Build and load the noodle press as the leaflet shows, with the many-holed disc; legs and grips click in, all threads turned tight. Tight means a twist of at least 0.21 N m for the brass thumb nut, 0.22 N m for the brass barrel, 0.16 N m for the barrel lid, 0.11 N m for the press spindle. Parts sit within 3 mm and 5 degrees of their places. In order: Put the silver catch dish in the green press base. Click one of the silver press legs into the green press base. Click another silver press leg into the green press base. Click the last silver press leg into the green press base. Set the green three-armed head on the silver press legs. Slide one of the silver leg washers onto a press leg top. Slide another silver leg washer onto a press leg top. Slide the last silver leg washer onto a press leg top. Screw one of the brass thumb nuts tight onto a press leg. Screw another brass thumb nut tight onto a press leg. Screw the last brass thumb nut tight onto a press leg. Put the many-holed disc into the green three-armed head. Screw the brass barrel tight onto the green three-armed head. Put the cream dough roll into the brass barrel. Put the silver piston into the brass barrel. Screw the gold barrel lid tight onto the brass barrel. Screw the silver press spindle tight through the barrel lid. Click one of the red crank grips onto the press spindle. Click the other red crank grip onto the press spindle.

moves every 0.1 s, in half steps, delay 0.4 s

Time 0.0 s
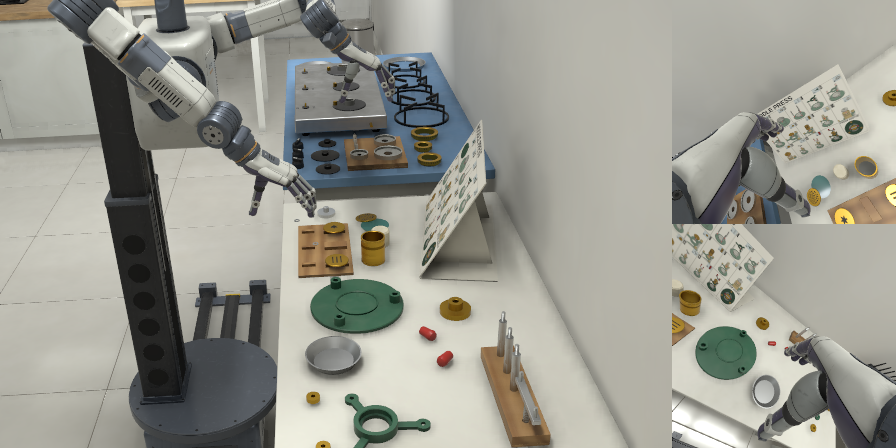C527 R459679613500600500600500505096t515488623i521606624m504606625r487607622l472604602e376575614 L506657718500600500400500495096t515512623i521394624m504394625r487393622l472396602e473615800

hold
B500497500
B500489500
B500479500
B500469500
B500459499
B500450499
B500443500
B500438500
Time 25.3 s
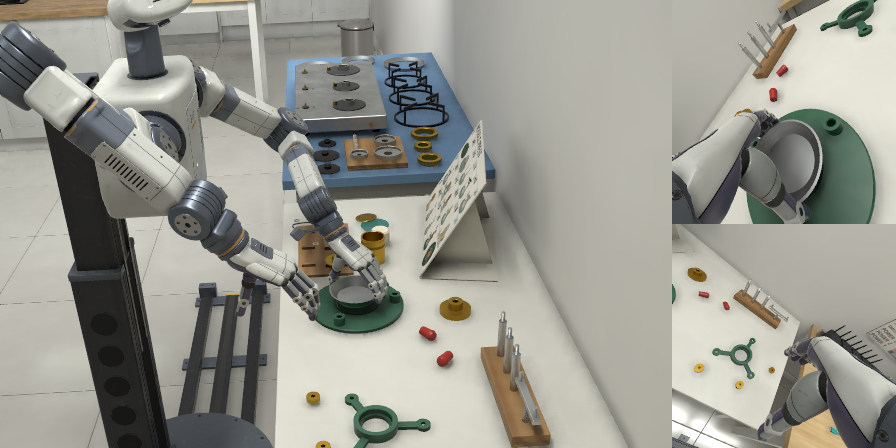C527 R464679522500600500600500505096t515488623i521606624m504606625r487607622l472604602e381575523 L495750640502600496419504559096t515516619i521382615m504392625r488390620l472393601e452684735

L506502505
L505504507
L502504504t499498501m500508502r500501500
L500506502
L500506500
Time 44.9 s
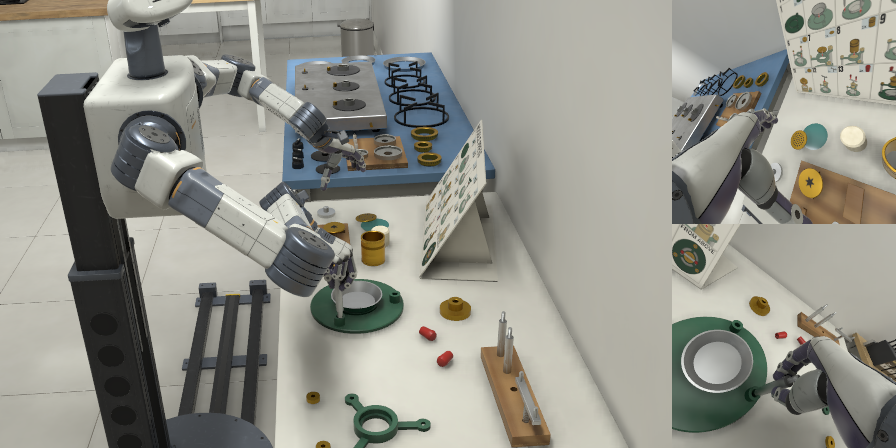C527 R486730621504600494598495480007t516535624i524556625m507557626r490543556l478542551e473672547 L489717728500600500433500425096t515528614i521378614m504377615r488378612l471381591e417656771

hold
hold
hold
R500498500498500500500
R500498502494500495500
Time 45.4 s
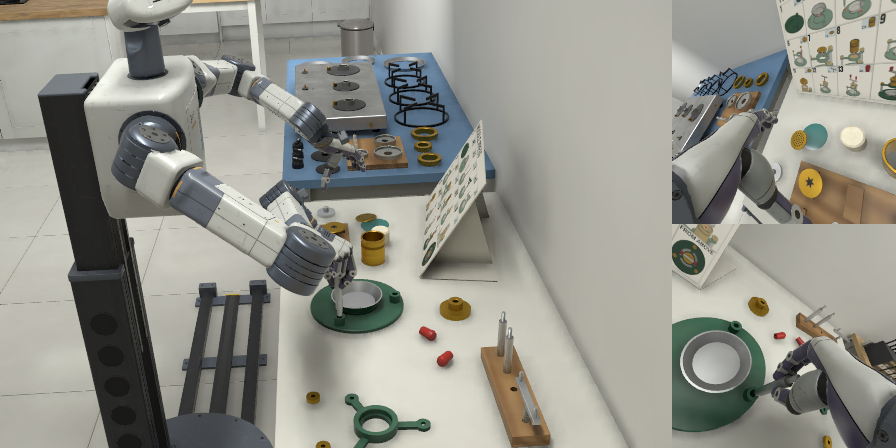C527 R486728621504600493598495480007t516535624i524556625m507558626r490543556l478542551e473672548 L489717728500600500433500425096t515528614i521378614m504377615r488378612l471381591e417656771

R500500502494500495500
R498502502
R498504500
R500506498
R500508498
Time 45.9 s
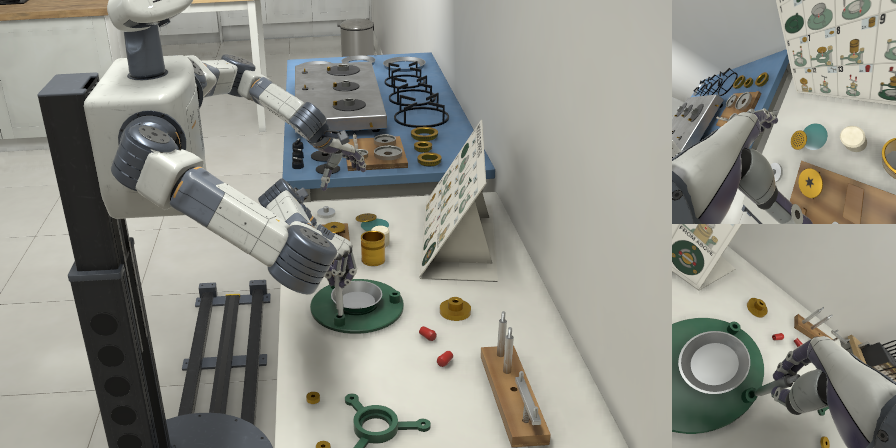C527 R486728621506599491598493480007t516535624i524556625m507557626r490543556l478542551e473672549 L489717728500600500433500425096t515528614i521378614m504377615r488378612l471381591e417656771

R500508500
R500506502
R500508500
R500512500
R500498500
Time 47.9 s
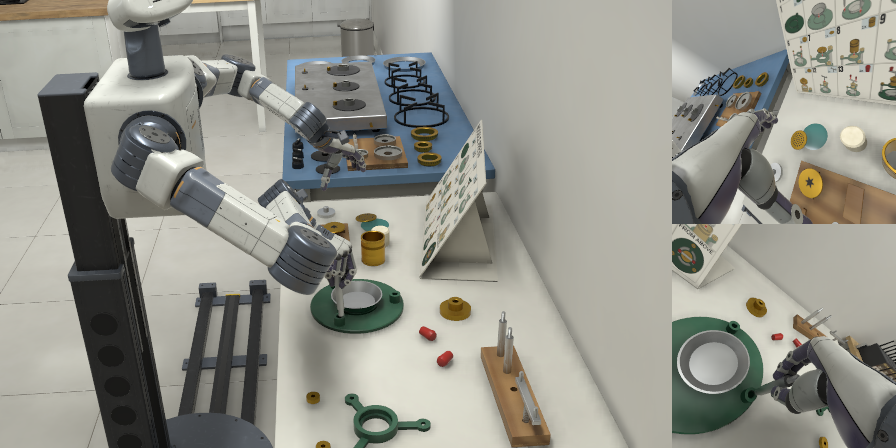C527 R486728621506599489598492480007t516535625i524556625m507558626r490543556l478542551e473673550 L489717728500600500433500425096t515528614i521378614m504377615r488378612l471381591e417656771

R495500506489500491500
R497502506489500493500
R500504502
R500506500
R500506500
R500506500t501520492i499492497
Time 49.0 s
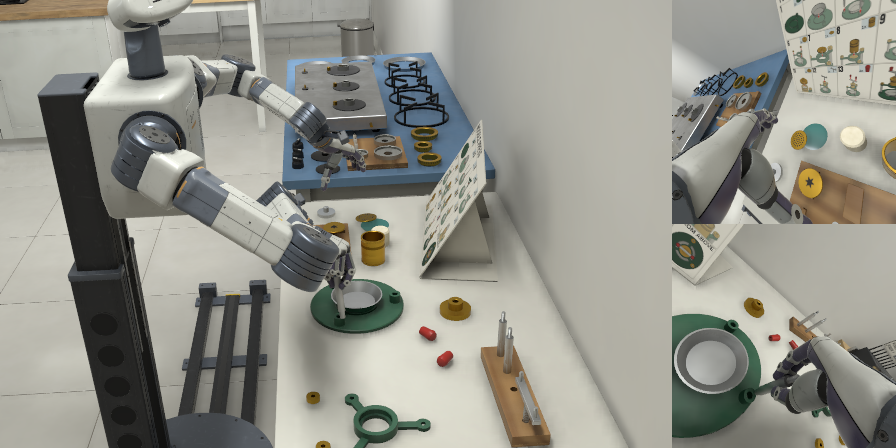C527 R486729621510598483597487481007t516535625i524556625m507558626r490543556l478542551e474674554 L489717728500600500433500425096t515528614i521378614m504377615r488378612l471381591e417656771

hold
hold
hold
hold
R500496500
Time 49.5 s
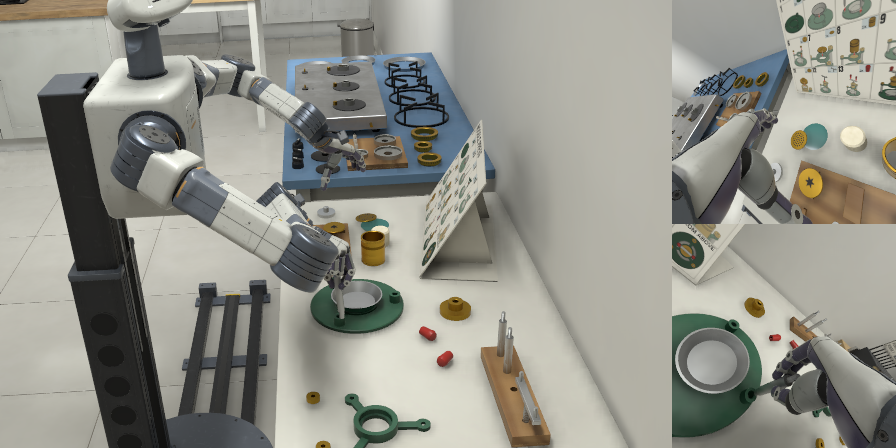C527 R486730621510598483597487481007t516535624i525556625m507557626r490543556l478542551e474675554 L489717728500600500433500425096t515528614i521378614m504377615r488378612l471381591e417656771

R498492500502500500500
R498490500
R498490500
hold
hold
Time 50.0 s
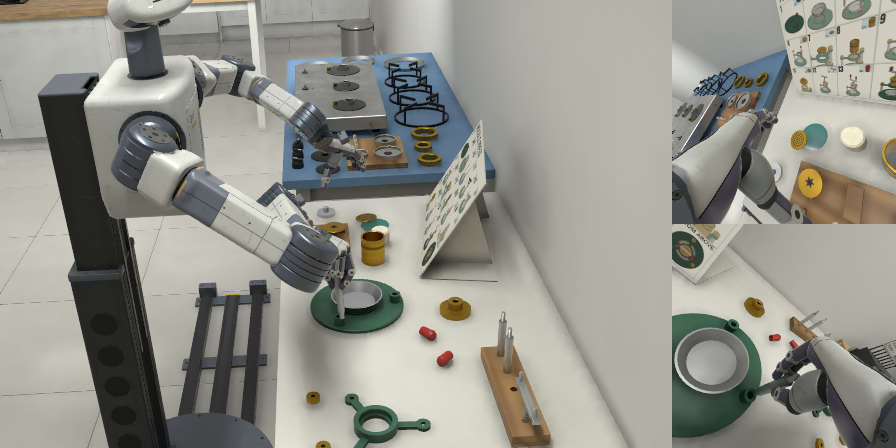C527 R486729621510598483597487481007t516535624i525556625m507558626r490543556l478542551e474675554 L489717728500600500433500425096t515528614i521378614m504377615r488378612l471381591e417656771

hold
R500498500496500498500
R500498500490500495500
R498500500491500493500
R498502502
R500506500
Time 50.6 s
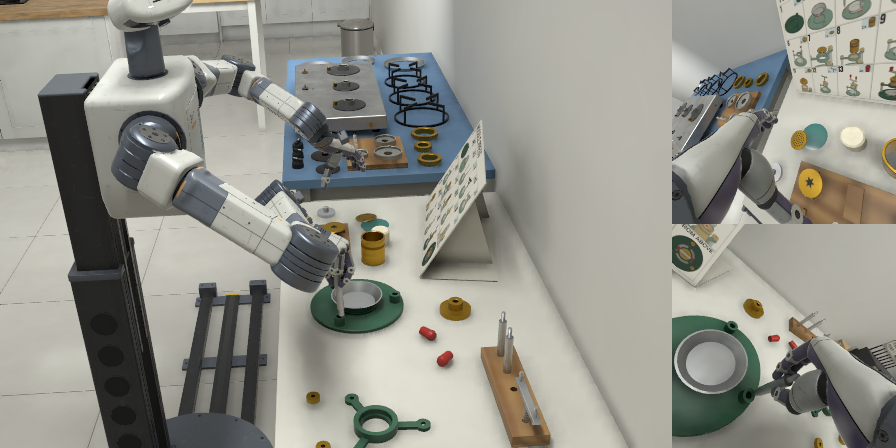C527 R486728621510598484597487481007t516535624i525556625m507558626r490543556l478542551e474674553 L489717728500600500433500425096t515528614i521378614m504377615r488378612l471381591e417656771

R500508500
R500508498
R500506500
R500506500
R500508500
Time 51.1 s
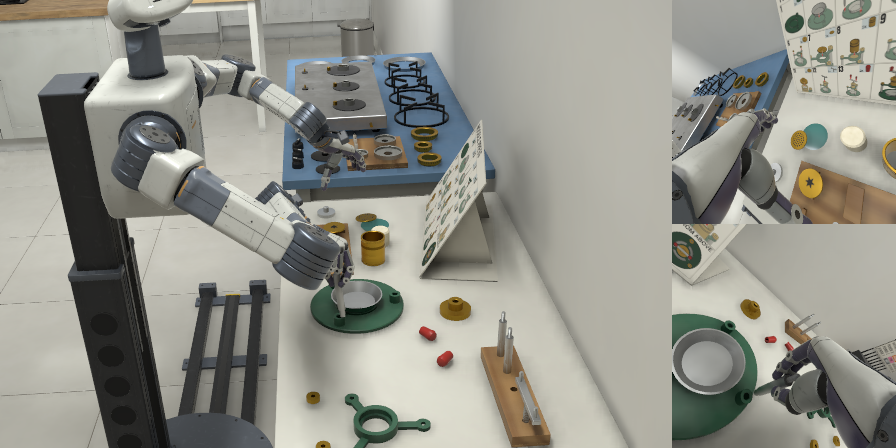C527 R486728621514597479597483482007t516535624i525556625m507558626r490543556l478542551e475675556 L489717728500600500433500425096t515528614i521378614m504377615r488378612l471381591e417656771

R500508500
R500510500
R500510502
R500510502
R500510500
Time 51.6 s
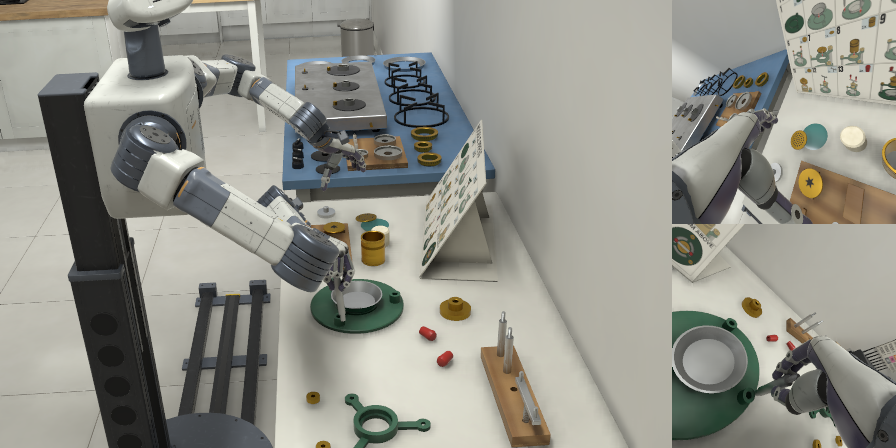C527 R486731621514597479597482482007t516535624i525556625m507558626r490543556l478542551e474676556 L489717728500600500433500425096t515528614i521378614m504377615r488378612l471381591e417656771

R498510500
R498506500
hold
R500500500
hold
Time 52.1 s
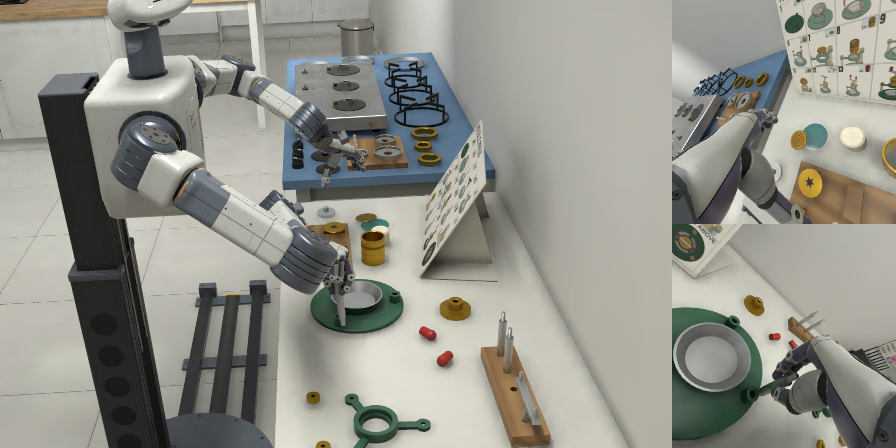C527 R486733621514597479597482482007t516535624i525556625m507558626r490543556l478542551e473677556 L489717728500600500433500425096t515528614i521378614m504377615r488378612l471381591e417656771

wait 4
Rt501524490i497490496m498486493
R500504500t502525490m498485493
R500510500
R498512500m499486493
R498516500i497490496
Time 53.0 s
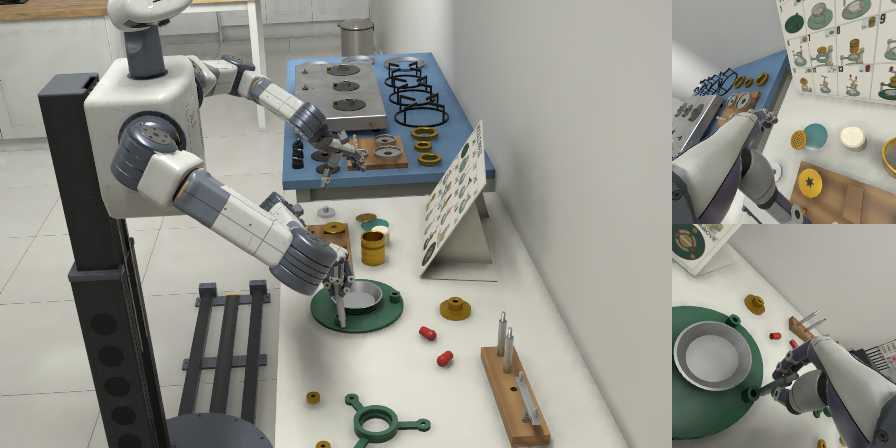C527 R486734621514597479597482482007t516535624i525556625m507558626r490543556l478542551e473677556 L489717728500600500433500425096t515528614i521378614m504377615r488378612l471381591e417656771

R500520498
R500522496
R500524496t501522491i497489496m502487494
R498524496t500520492
R502500500500500500500t501521491i497488495m502485493
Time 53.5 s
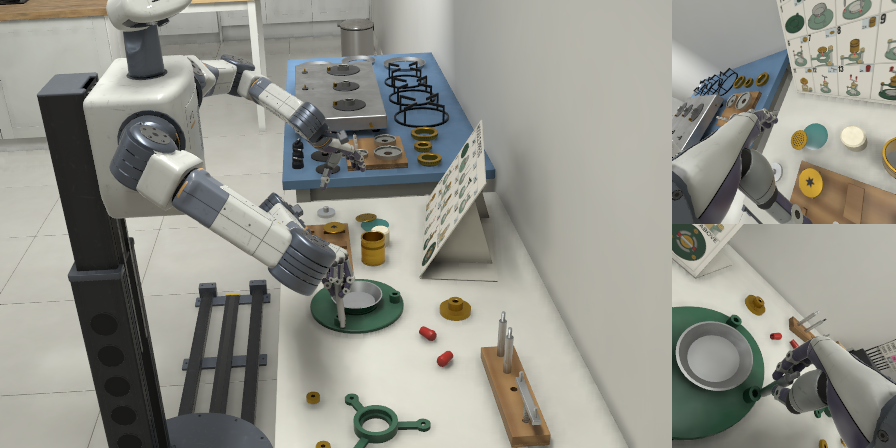C527 R486735622514597479597482482005t516537624i525556625m504557625r490543556l478542551e473678557 L489717728500600500433500425096t515528614i521378614m504377615r488378612l471381591e417656771

R500500496500500502500
hold
hold
hold
R500502500
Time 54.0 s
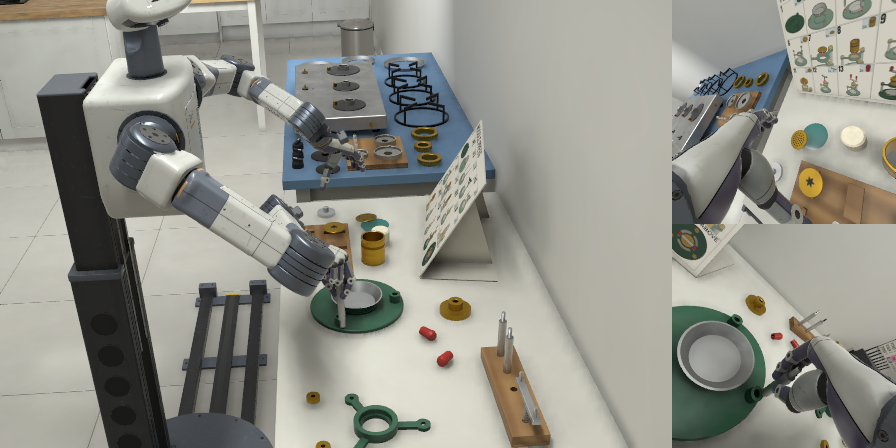C527 R486736622515597478597481482004t517540623i525556625m505560627r490543556l478542551e473679557 L489717728500600500433500425096t515528614i521378614m504377615r488378612l471381591e417656771

hold
R498506498500500502500
R498510498
R498514498
R498518498
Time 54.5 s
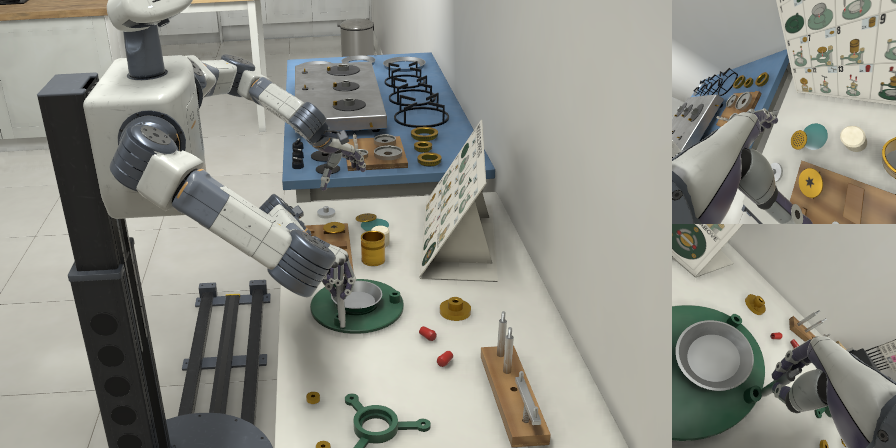C527 R486736621514597479597482482004t517540623i526556625m506560627r490543556l478542551e473679556 L489717728500600500433500425096t515528614i521378614m504377615r488378612l471381591e417656771

R498522498
R498526498
R498528496
R497532494
R497532494
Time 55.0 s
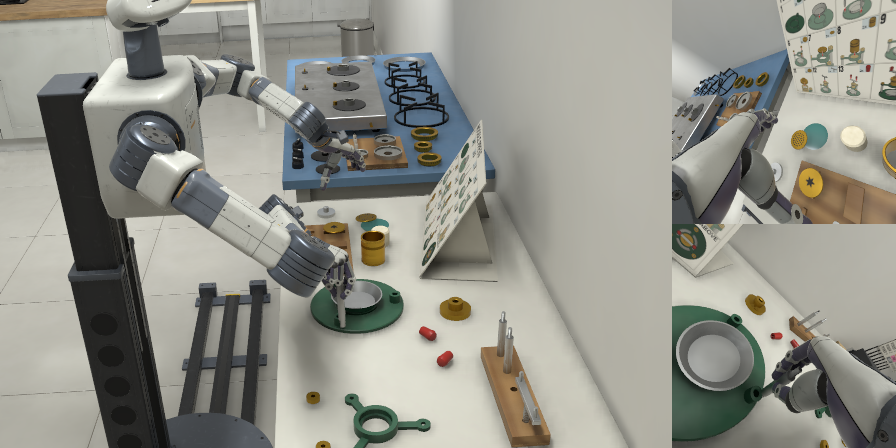C527 R486736621515597479596481482003t517540623i526555625m506560626r490543556l478542551e472679557 L489717728500600500433500425096t515528614i521378614m504377615r488378612l471381591e417656771

R499528494
hold
R500508498i497492497m499492497
Rt501517492
Rt498497503i500499502m501502504r500498510l501497509
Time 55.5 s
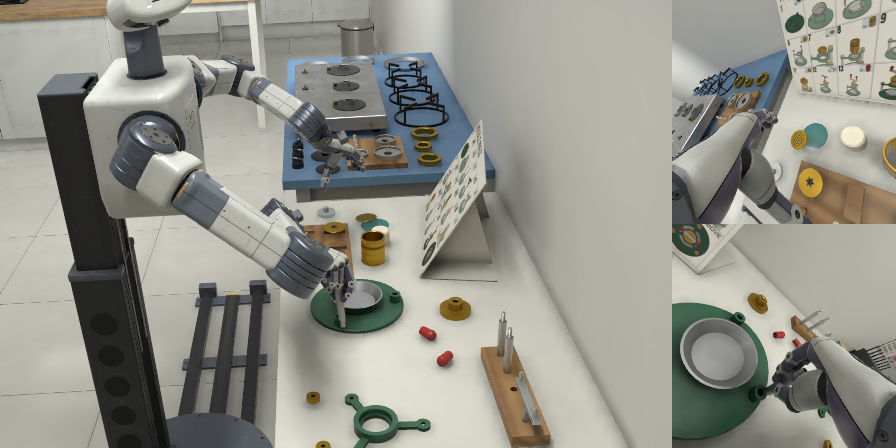C527 R486739622515597478597481482001t519540623i524550623m506561626r490543556l478542551e472680557 L489717728500600500433500425096t515528614i521378614m504377615r488378612l471381591e417656771

Ri501498501
Rt498499502i501497500r500498509
Rt500509497i499494498m500497499r500500502l500500501 L500500500
Rt500511496i498494498m499496498r500500497l501500497
Rt499503498i499497499m500499499r500500497l501500497
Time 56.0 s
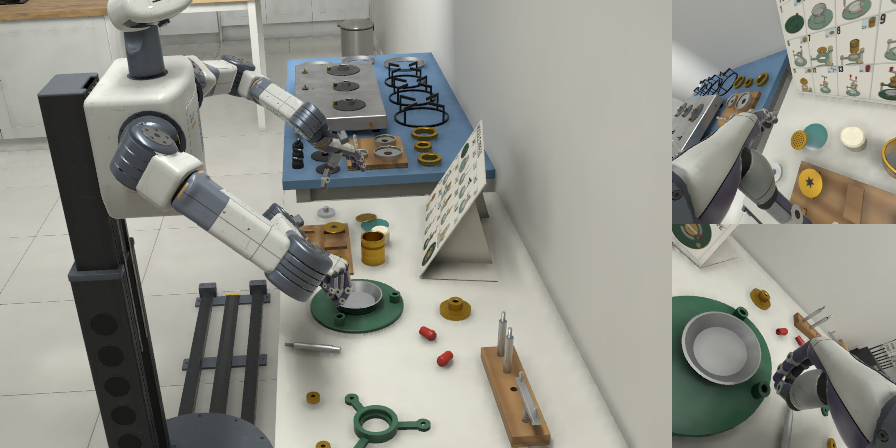C527 R485741621514597478597482482000t517544622i523553625m505548623r490542557l478541552e471681557 L489717728500600500433500425096t515528614i521378614m504377615r488378612l471381591e417656771

Rt499502499r500500497
Rt499503499r500501498l500501498
hold
hold
Rr500500499
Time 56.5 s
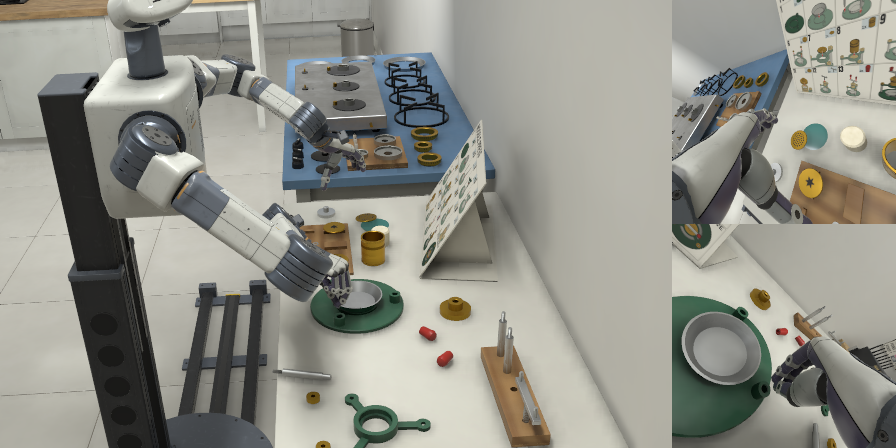C527 R485741621513597478597482482000t516543624i524552626m506549625r490540563l479539557e471681557 L489717728500600500433500425096t515528614i521378614m504377615r488378612l471381591e417656771

hold
hold
hold
hold
Rm499499500
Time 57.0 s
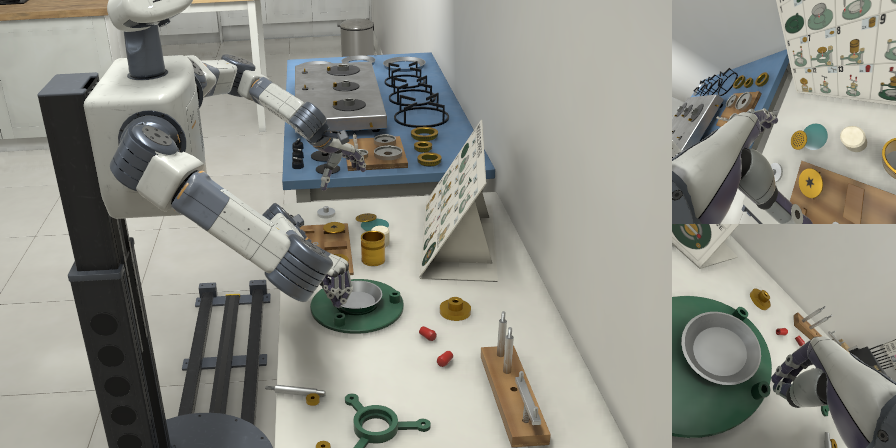C527 R485741621513597478597482482000t516542624i524551626m507549625r490541561l479540555e471681557 L489717728500600500433500425096t515528614i521378614m504377615r488378612l471381591e417656771

R496500502500500504500
R492500503499498508500e494508497
R487502507499496512500e488514497
R483502508498496518500e485518494
R479500508498494522500e483520494
R475498509499492524500e479524492
R475496509501488526500e477526492
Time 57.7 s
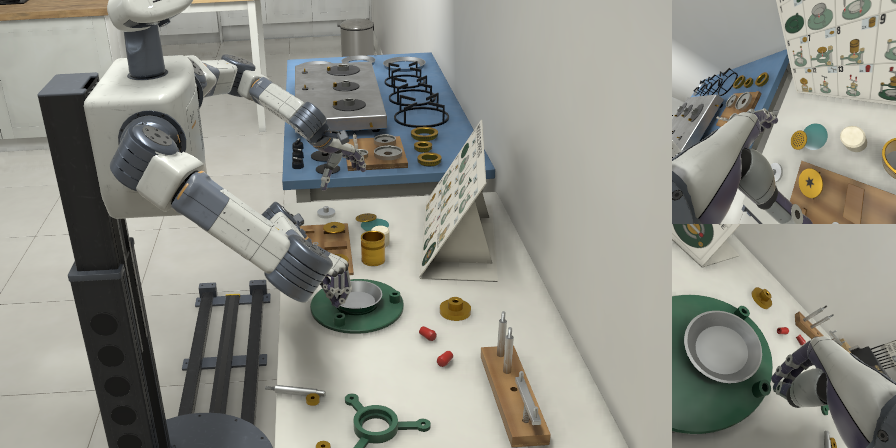C527 R485741622511597478597485482000t516543624i524551626m506549625r490541561l479540555e471682556 L489717728500600500433500425096t515528614i521378614m504377615r488378612l471381591e417656771

R473494509501486530500e473528489
R471492509502484534500e467532489
R471490507504482535500e461532488
R472488503508480535500e457534485
R474484499510476535500e455534483
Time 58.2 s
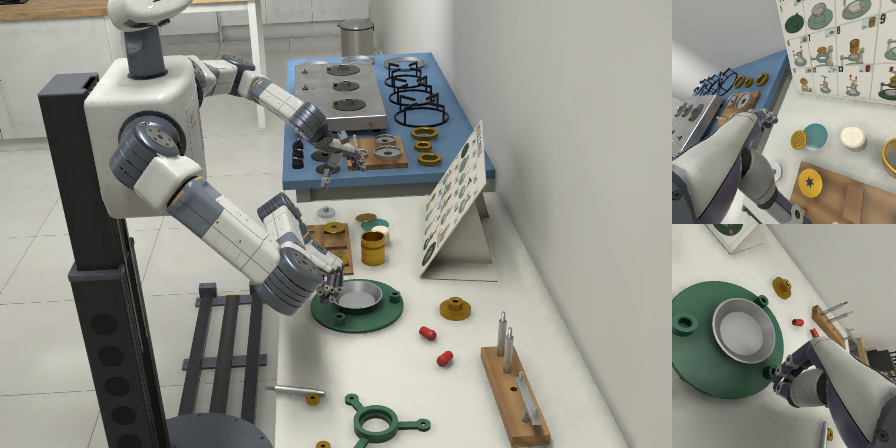C527 R478741624492597477599505489000t516543624i524551626m506549625r490541561l479540555e465687555 L489717728500600500433500425096t515528614i521378614m504377615r488378612l471381591e417656771

R476480496515472534500e452534483
R479478490517472530500e448530480
R482478482519470528500e444530480
R487476474524468525500e440528478
R489476467526468521500e436526477
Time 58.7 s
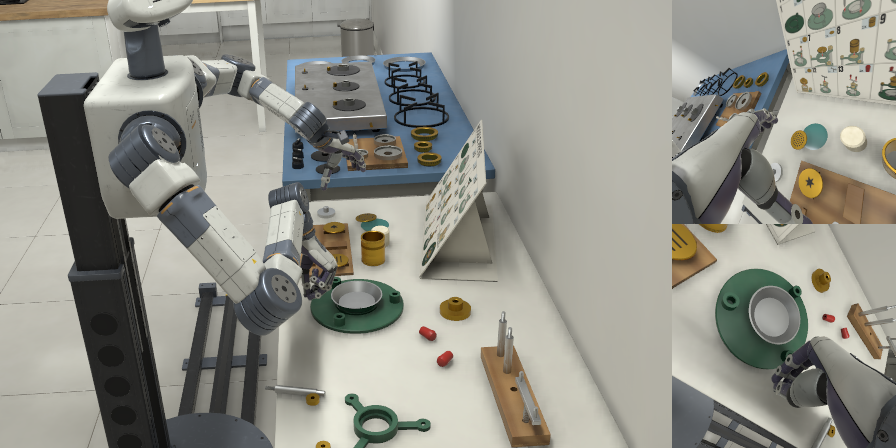C527 R470738625468592478594534506000t516543624i524551626m506549625r490541561l479540555e455696551 L489717728500600500433500425096t515528614i521378614m504377615r488378612l471381591e417656771

R492476461528468517500e434522477
R493478455529468511500e434520477
R495480447528468505500e434516477
R496480441528470499500e432512477
R497480437527472495500e432508477
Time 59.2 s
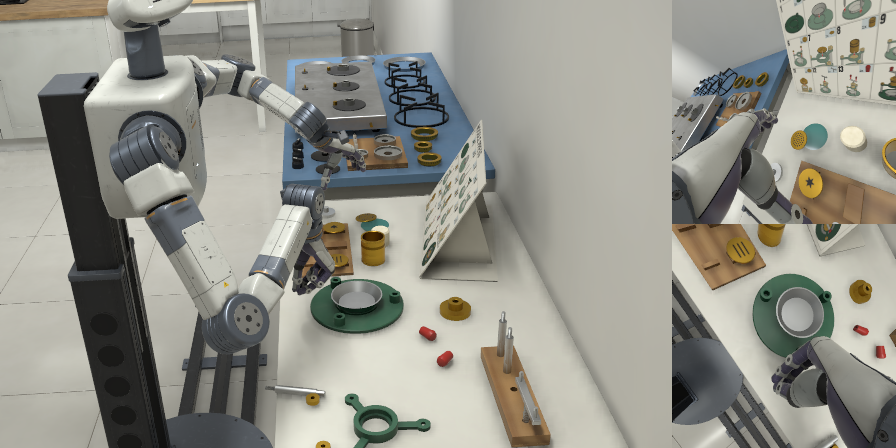C527 R464731620449584483574553542000t516543624i524551626m506549625r490541561l479540555e440704546 L489717728500600500433500425096t515528614i521378614m504377615r488378612l471381591e417656771

R495482433525472489500e434504477
R495484431524474486500e436500477
R493484431520474482500e438496479
R491482431516476480500e440492480
R491482433514478479500e444490480
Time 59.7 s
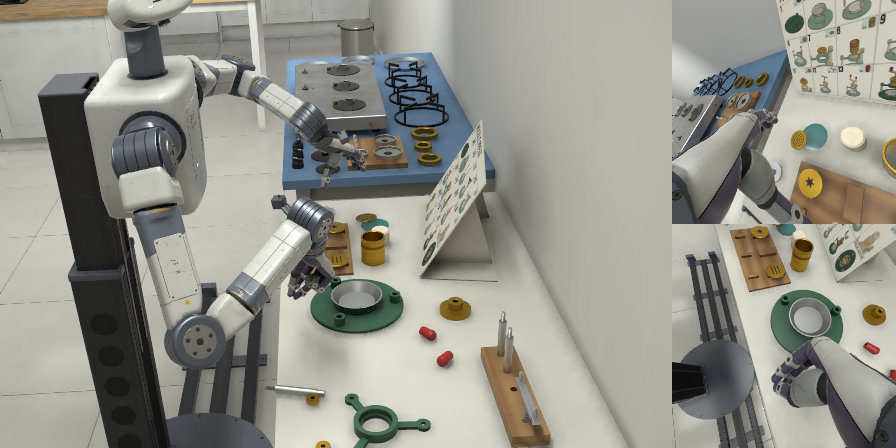C527 R463725606450586492556539573000t516543624i524551626m506549625r490541561l479540555e421708539 L489717728500600500433500425096t515528614i521378614m504377615r488378612l471381591e417656771

R491484437512478477500e450490481
R490484439508480477500e452488481
R490482443506482479500e455486483
R489482449504484478500e461484486
R491484455502484480500e465486486
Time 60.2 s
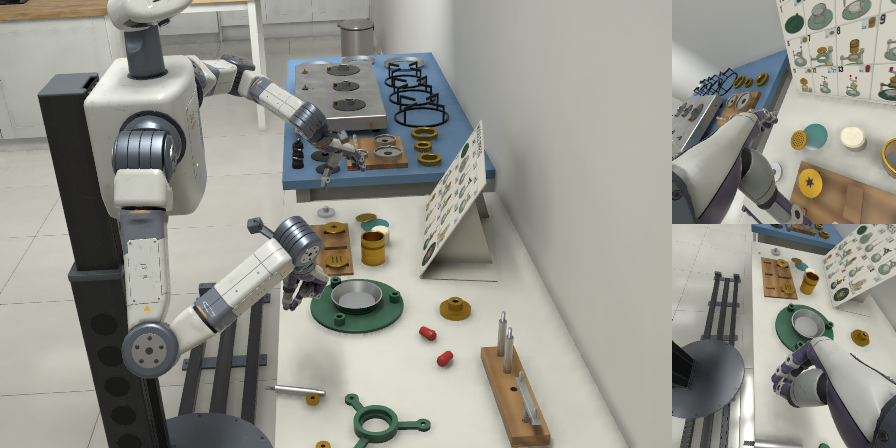C527 R462721587467594499541516590000t516543624i524551626m506549625r490541561l479540555e404707533 L489717728500600500433500425096t515528614i521378614m504377615r488378612l471381591e417656771

R492486461500486482500
R493486467500488484500
R493488473499490488500
R494490479499492492500
R496494483499496494500
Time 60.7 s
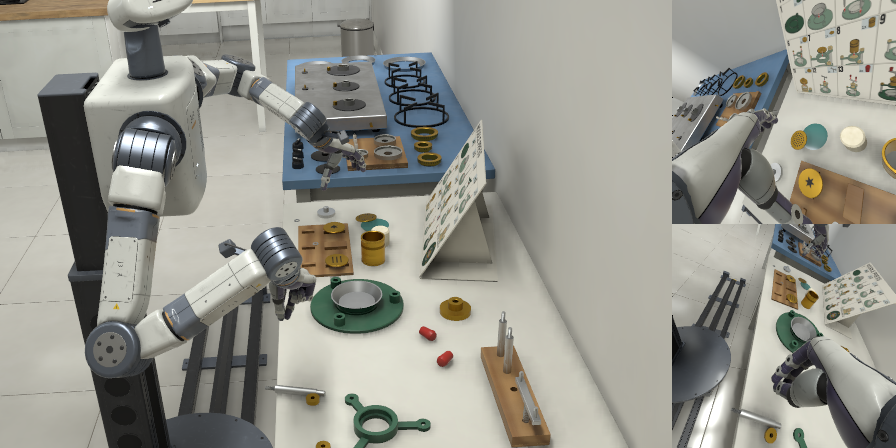C527 R460716573488599501527502596000t516543624i524551626m506549625r490541561l479540555e392703529 L489717728500600500433500425096t515528614i521378614m504377615r488378612l471381591e417656771

R499496492500498496500
R498498498500498498500
hold
hold
R500534500e481484488
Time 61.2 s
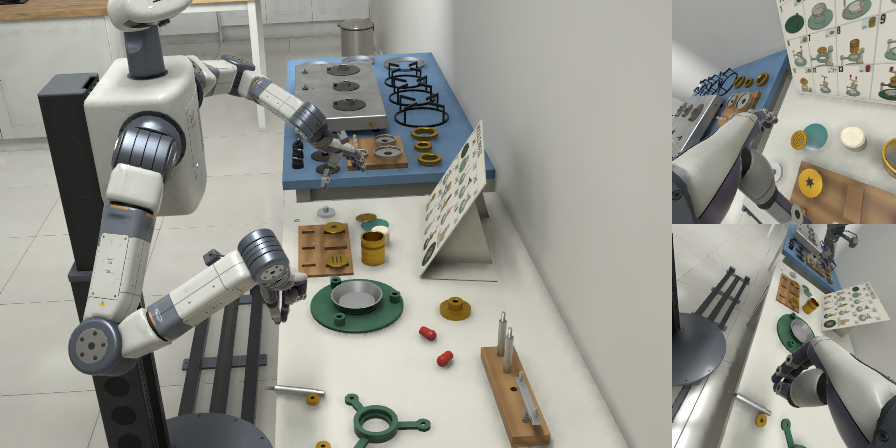C527 R459713566499600500520500598000t516543624i524551626m506549625r490541561l479540555e387700527 L489717728500600500433500425096t515528614i521378614m504377615r488378612l471381591e417656771

R500568500t499500500i499501500m501503500r500500501l500500501e467482490
R500590498t499490500i501511501m501513501r500500502l500500502
R500598498t499482500i500517500m501519501r500498503l500498503
R500596500t499481500i500517500m500519500r500499503l500499503
R500588502i499511499r500500502
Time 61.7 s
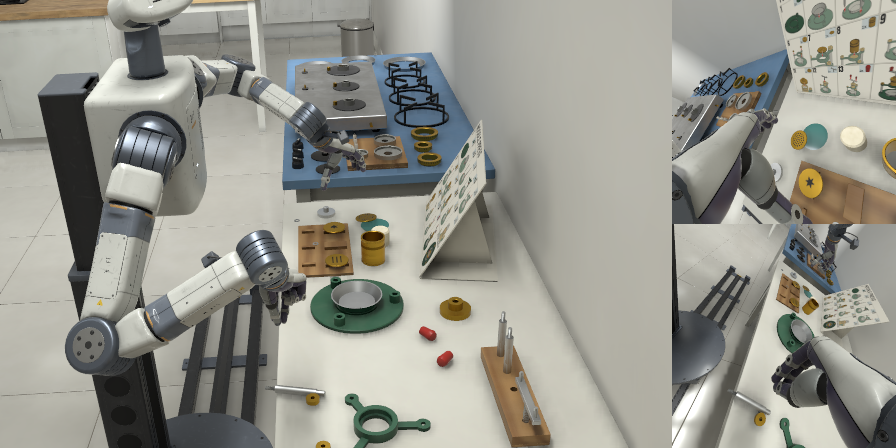C527 R459713565500600500519500598000t516543624i524551626m506549625r490541561l479540555e385699526 L489717728500600500433500425096t515528614i521378614m504377615r488378612l471381591e417656771

R500572500r500500502
R500554500r500500502l500500501e492512519
R500532500i500501500r500500501
hold
hold
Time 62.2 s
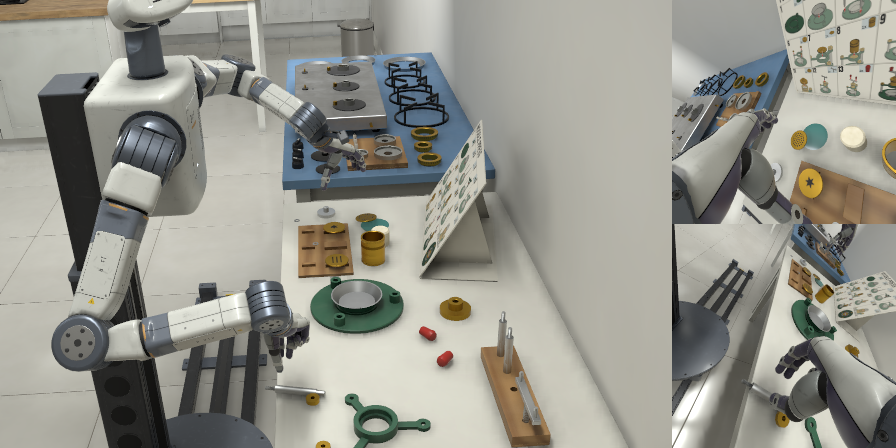C527 R459740565500600500519500598031t515524624i524569626m506570625r490540564l479539558e378700530 L489717728500600500433500425096t515528614i521378614m504377615r488378612l471381591e417656771

hold
R500512502
R502524502
R502524502
R502518500
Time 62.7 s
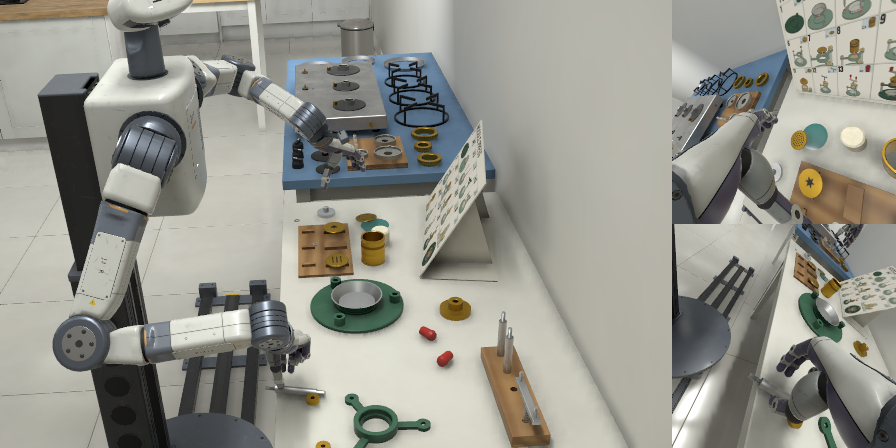C527 R459748565500600500519500598035t515522624i524571625m506572625r490540566l478539559e378702533 L489717728500600500433500425096t515528614i521378614m504377615r488378612l471381591e417656771

R500518500
R500522500
R500520500
R500512500
R500506500
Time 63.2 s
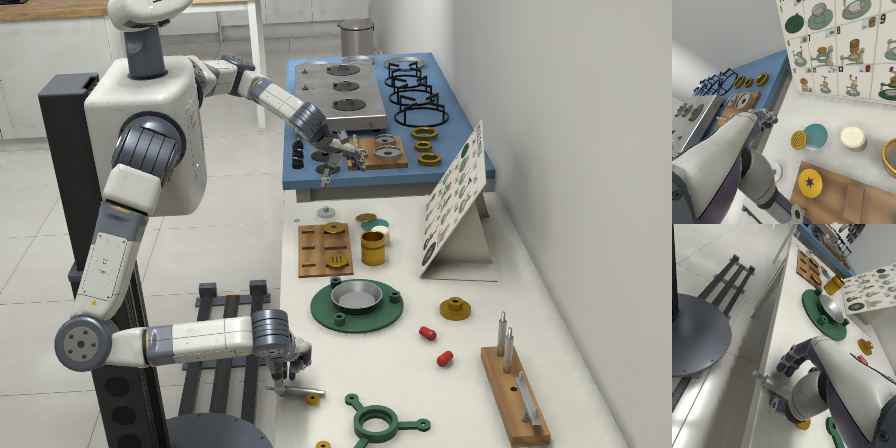C527 R459753565500600500519500598035t515522624i524571625m506572625r490540566l478539559e378703534 L489717728500600500433500425096t515528614i521378614m504377615r488378612l471381591e417656771

Rt500505500i500495500m500496500
hold
Rm500496500
Rt500506500i500495500m500496500
Rt500506500i500495500m500496500
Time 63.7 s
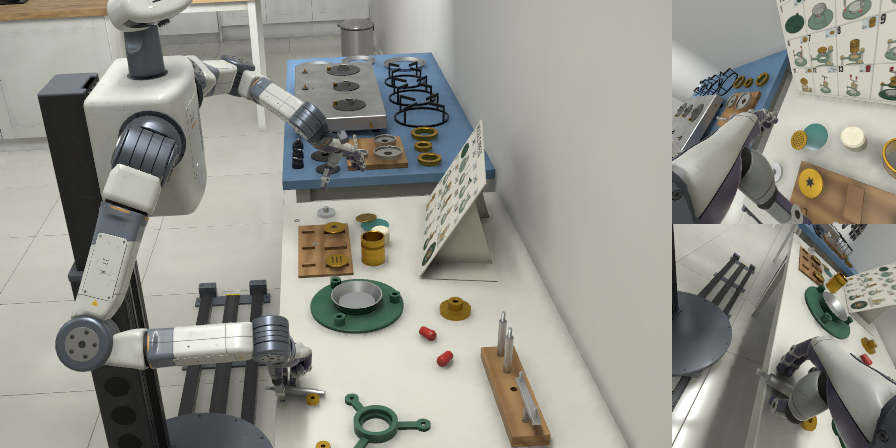C527 R459756566500600500519500598035t515522624i524571625m506572625r490540566l478539559e378703535 L489717728500600500433500425096t515528614i521378614m504377615r488378612l471381591e417656771

Ri500495500m500496500
Rt500508499i500495500m500496500
Rt500509499i500495500m500496500
Ri500499500m500496500
Rt500507500i500501500m500496501
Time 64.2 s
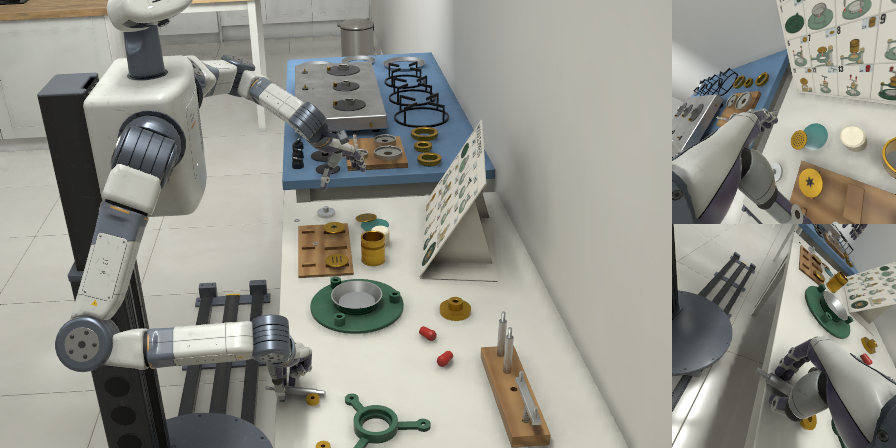C527 R459756565500600499519501598026t515523625i524563625m506565625r490540566l478539559e378703535 L489717728500600500433500425096t515528614i521378614m504377615r488378612l471381591e417656771

Rt500506500m500496500
Rt500507500m500498500
Rt500508499m500500499
Rt500508498i500497499m500497499
Rt501515495i499493498m499493497r500501498l501501498
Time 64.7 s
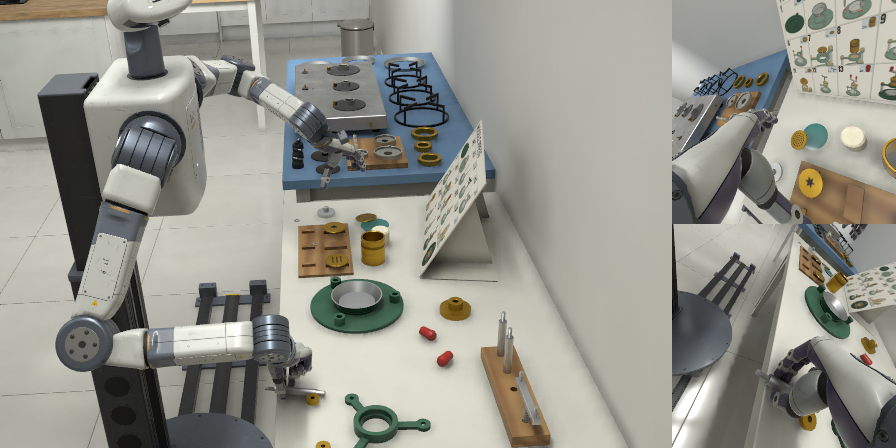C527 R459756566500600500519500598016t515529625i524561626m506560626r490540566l478539559e378703535 L489717728500600500433500425096t515528614i521378614m504377615r488378612l471381591e417656771

Rt502522492i498490497m499489495r500500497
Rt502522492m499488495l501501497
Rr500500497
Ri499492497r500500497l500500498
Rr500500497l500500498
Rr500500497l500500498
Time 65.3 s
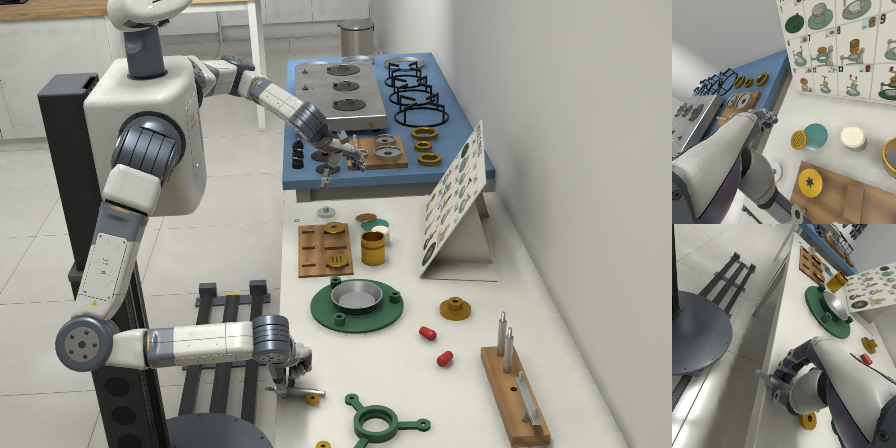C527 R459756565500600499519501598012t515532625i523559625m506559625r490540564l479540558e378703535 L489717728500600500433500425096t515528614i521378614m504377615r488378612l471381591e417656771

R500492502500502502500
R502466502501504506500r500501497l500501498
R512442515504506517500
R528432539509510531500e571518495
R542432563513516546500r499501499l500501498e605530511
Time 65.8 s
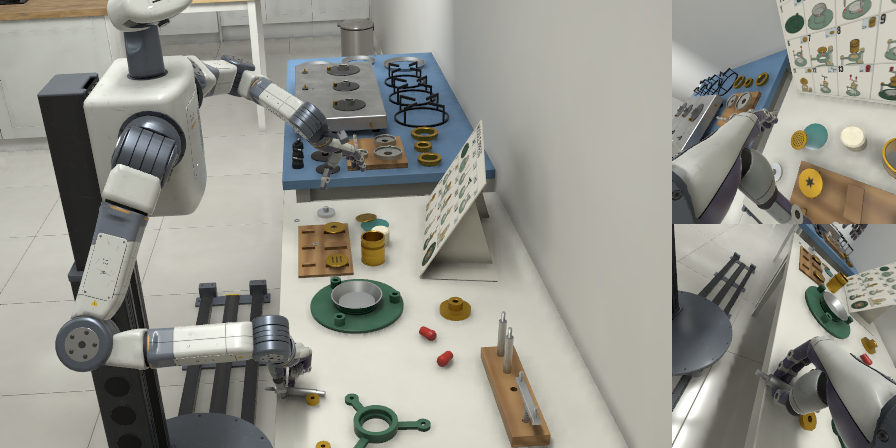C527 R459756565500600500519500598011t515533625i523558625m506558626r491540560l479540554e378703535 L489717728500600500433500425096t515528614i521378614m504377615r488378612l471381591e417656771

R554436578520520560500e629526516
R560442585527524569500e634510510
R556450580531526572500m500489494r500501499e616500510
R552456578533526570500e592504526
R550460580537526568500e573508536
